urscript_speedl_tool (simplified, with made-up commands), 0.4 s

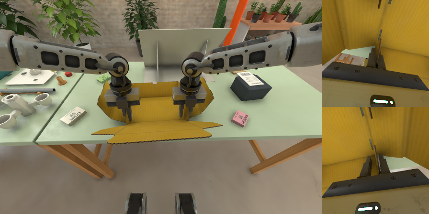R 100 387 312, 1 100 -8, 100 0 8, 22. L -130 385 291, 2 98 -20, 100 0 8, 2. Base. Head 0 48. Camera 427, 0 74 67, 100 0 0

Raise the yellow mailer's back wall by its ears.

right: speedl(in_tool([0.031, 0.001, -0.001, 0.00, 1.08, 0.00]), a=5)
right: rq_move(203)
left: speedl(in_tool([0.000, 0.000, 0.000, 0.00, 0.00, 0.00]), a=5)
left: rq_move(255)
set_base([0.000, 0.000, 0.000])
set_head([0.00, 0.00])
